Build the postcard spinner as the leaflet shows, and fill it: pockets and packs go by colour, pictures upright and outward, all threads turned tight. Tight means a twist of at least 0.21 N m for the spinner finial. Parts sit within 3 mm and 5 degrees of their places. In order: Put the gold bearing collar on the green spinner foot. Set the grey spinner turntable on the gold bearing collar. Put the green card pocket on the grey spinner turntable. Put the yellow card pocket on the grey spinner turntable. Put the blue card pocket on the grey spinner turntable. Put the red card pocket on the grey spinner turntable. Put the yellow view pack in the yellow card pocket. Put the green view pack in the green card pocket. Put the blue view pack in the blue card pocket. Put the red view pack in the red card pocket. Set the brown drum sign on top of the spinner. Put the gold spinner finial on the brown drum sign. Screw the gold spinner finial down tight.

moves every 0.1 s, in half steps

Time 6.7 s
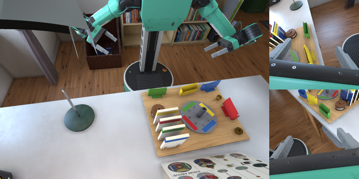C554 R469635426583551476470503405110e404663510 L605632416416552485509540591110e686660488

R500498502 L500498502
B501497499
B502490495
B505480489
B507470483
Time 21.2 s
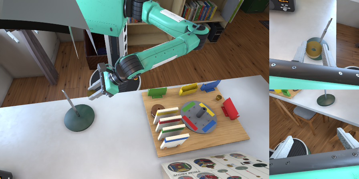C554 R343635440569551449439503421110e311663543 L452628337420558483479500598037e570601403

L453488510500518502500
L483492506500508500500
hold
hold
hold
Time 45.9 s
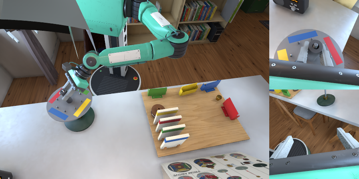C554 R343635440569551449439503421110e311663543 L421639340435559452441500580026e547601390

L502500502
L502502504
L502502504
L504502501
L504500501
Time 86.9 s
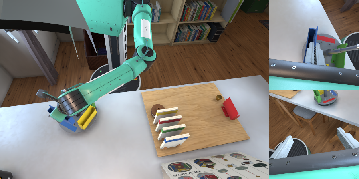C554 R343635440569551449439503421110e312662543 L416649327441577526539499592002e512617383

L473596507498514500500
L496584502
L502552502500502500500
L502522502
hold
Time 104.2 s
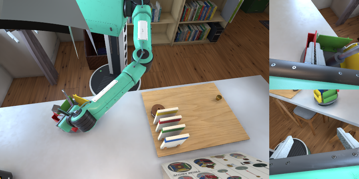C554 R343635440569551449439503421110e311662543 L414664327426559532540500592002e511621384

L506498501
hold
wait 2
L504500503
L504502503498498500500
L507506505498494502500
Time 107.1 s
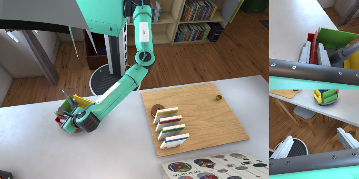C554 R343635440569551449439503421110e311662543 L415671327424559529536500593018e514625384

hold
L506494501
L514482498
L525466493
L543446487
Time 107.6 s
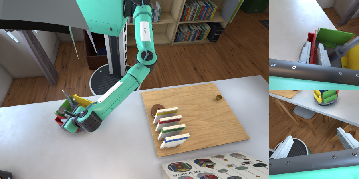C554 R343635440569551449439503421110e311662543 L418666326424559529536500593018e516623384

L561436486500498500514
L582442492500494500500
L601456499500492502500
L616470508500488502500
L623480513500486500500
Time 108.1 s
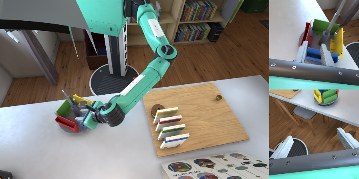C554 R343635440569551449439503421110e311662543 L443655326422559523528501596032e538618387

L625484515500484500500e614486540
L625486515500486500500e604486545
L625486515502486500500e595488549
L625486515502484500500
L625484515500484500500
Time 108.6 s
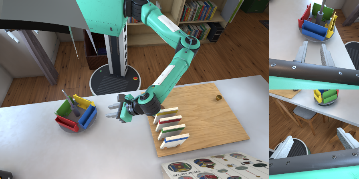C554 R343635440569551449439503421110e311662543 L476651329420559511514500599032e566614401

L625484517500486500500
L625484517500486500500
L623484515500486500500
L625484513500484500500e558486559
L623486515502484500500e552482558
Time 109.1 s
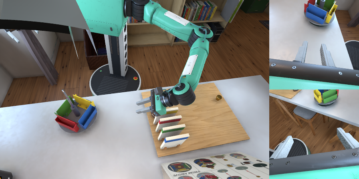C554 R343635440569551449439503421110e311662543 L509647333419559500500501600032e586612419

L623486515500486500500
L625484515500486500500
L625484515500484500500
L621484515500484500500
L617486514500486500500
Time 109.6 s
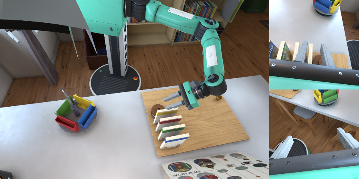C554 R343635440569551449439503421110e311662543 L542644337420558488486500599032e597609435

L600488512500488500500
L572492509502490498500
L543494507
L519494504500498500500
hold
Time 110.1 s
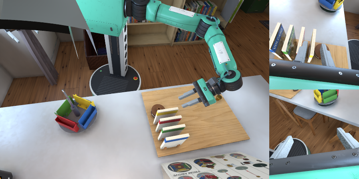C554 R343635440569551449439503421110e311662543 L556642339421559484480500598032e600608441

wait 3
L498498502
L496498502
L494498503
hold
hold
L498500502
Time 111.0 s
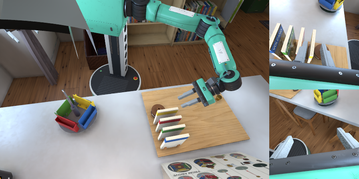C554 R343635440569551449439503421110e311662543 L555643339421559484480500598032e600608441

L492510501
L482522498
L467538496
L457548493
L457550493500498500500
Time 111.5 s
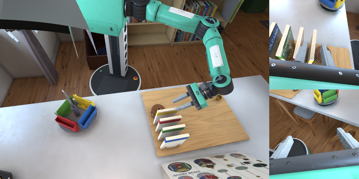C554 R343635440569551449439503421110e311662543 L549650338421559484480500598032e599610439

L461546495
L469536498e494500487
L478528499e492500487
L486514498
L492510501
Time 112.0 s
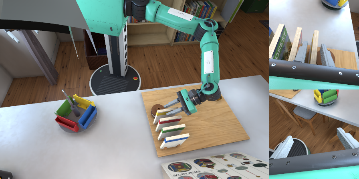C554 R343634440569551449439503421110e311662543 L541659336421559483479500598032e597611436

hold
hold
L500498502500500500468
hold
hold
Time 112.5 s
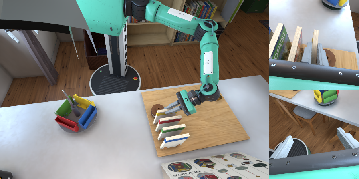C554 R343635440569551449439503421110e312662543 L541660336421559483479500598011e597611436

hold
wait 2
L498482502
L498464502
L500436502
L495420505
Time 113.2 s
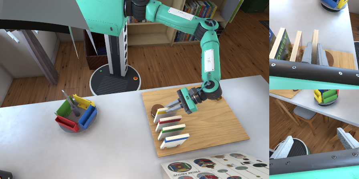C554 R343635440569551449439503421110e312662543 L541654336421559483479499598012e598610437

L459426513498506498500
L420448522500512498500
L393462528500516498500
L385472531500518498500
L381476533500518498500e479496462
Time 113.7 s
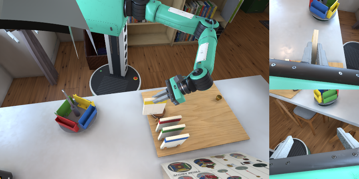C554 R343635440569551449439503421110e311662543 L521641341421560491489500599012e596608433

L381478533500518498500e475494459
L383478533500516496500e470494453
L383480533500518496500e466498452
L383480533500518498500e459496445
L383478533500518498500e452494441
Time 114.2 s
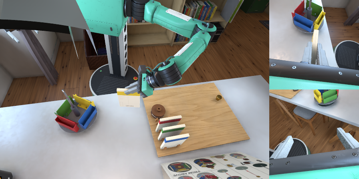C554 R343635440569551449439503421110e311662543 L489636349422563504506500600012e588607421

L383478533500516498500e446492438
L381478533498516498500e440490437
L383480533498518498500
L385480533500518496500
L385480533500518498500
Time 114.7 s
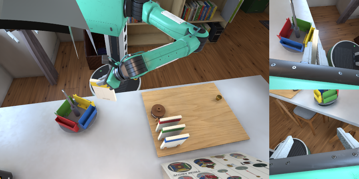C554 R343635440569551449439503421110e311662543 L458631357426565516522500598012e572605405

L385478533500516498500
L391482530500516498500e415484448
L401486529498514498500e416484454
L426492521498510498500e438490470
L455496514500506500500
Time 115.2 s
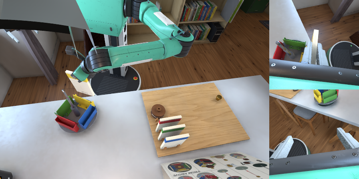C554 R343635440569551449439503421110e311662543 L430627364430567525535500594012e551601392

L483498508
hold
L504498501
hold
hold
hold
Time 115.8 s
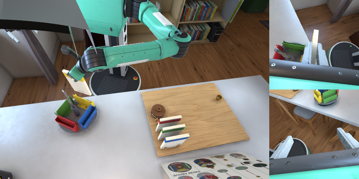C554 R343635440569551449439503421110e311662543 L428628364430567527536500593012e549601391

L504498501
hold
L504498501
hold
hold
L503510496498502500500
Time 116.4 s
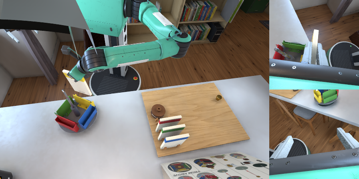C554 R343635440569551449439503421110e311662543 L428628364430567527536500593011e549602391

L503522490
L499530492500502502500
L498532498
L498532500
L498532500
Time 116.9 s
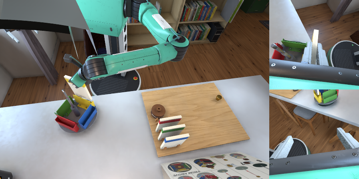C554 R343635440569551449439503421110e311662543 L427636362430566527537501593011e548606390

L494526499498500500500
L492522499
L498520498500500504500
L508522497503500508500
L515530494505500511500
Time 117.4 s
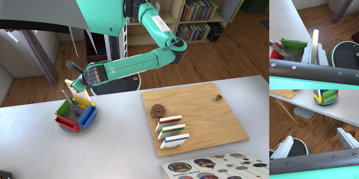C554 R343635440569551449439503421110e311662543 L427643361428564528537501593011e548611390

L520536496505500511500
L516534498503500510500e513526508
L510526501503500506500
L506520501
L502516502
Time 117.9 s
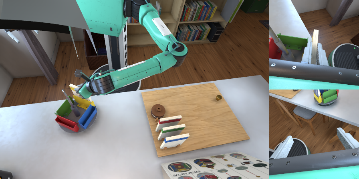C554 R343635440569551449439503421110e311662543 L429652360425559530537501593011e551617392

L502506502
hold
hold
hold
L502502502500500500517
hold
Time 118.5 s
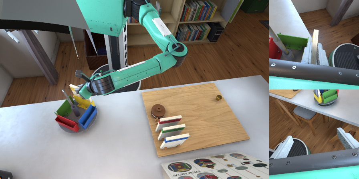C554 R343635441569551449439503421110e311662543 L429652360424559530537501593022e551618392

hold
hold
L506490499
L516476496
L533458488
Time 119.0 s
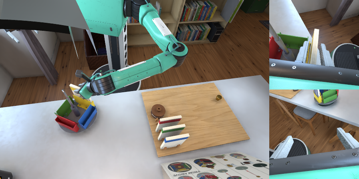C554 R343635440569551449439503421110e311662543 L431650360425559530537501593028e552617393

L550440482
L573442475500496500504
L597460468500490500500
L612480464500486500500
L620494461500484500500e566492542
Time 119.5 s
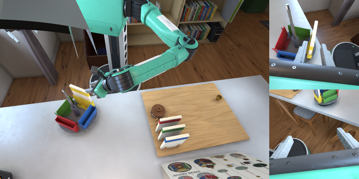C554 R343635441569551449439503421110e311662543 L451639353423559524531501595032e565613400

L624502458500484500500e564492546
L624502458500484500500
L624502460500484500500
L624504460500482500500
L624502458500482500500
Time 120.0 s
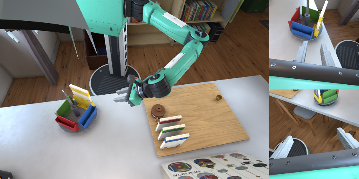C554 R343635440569551449439503421110e311662543 L484640342420558512516501599032e580612413

L622502459500484500500e530494531
L622502459500484500500e526490527
L624502460500482500500
L626502460502482498500
L624502458502482498500
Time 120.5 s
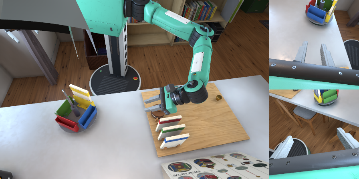C554 R343635440569551449439503421110e311662543 L518641331419558500500500600032e587611421

L624502458500482498500
L624502458500484500500
L620500461500484500500
L614502462500484498500e484496482
L593500468500486498500e481490478
